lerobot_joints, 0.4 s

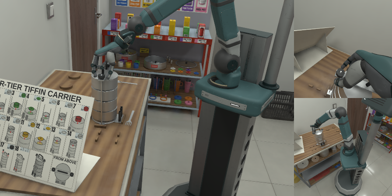R joints 40 11 115 13 32, 500 -335 1147, 32 14 -93, 41 -91 0, 22, tips 15 21 124, 15 72 126, 6 43 75. Torso joints 701. Base. Camera 1325 459 1620, -74 -51 -45, -59 80 6
{"j1.pos": 40.5, "j2.pos": 10.8, "j3.pos": 114.6, "j4.pos": 12.8, "j5.pos": 32.1, "grip.pos": 23, "thumb_x.pos": 15.2, "thumb_y.pos": 20.7, "thumb_z.pos": 124.3, "index_x.pos": 15.3, "index_y.pos": 72.3, "index_z.pos": 125.8, "middle_x.pos": 6.4, "middle_y.pos": 43.4, "middle_z.pos": 74.6, "t1.pos": 700.6, "forward.pos": 0.0, "left.pos": 0.0, "turn_left.pos": 0.0}

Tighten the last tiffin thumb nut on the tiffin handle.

{"j1.pos": 40.6, "j2.pos": 10.8, "j3.pos": 114.5, "j4.pos": 12.8, "j5.pos": 32.1, "grip.pos": 17, "thumb_x.pos": 15.2, "thumb_y.pos": 24.7, "thumb_z.pos": 124.3, "index_x.pos": 15.3, "index_y.pos": 66.3, "index_z.pos": 125.8, "middle_x.pos": 5.5, "middle_y.pos": 43.5, "middle_z.pos": 74.9, "t1.pos": 700.6, "forward.pos": 0.0, "left.pos": 0.0, "turn_left.pos": 0.0}
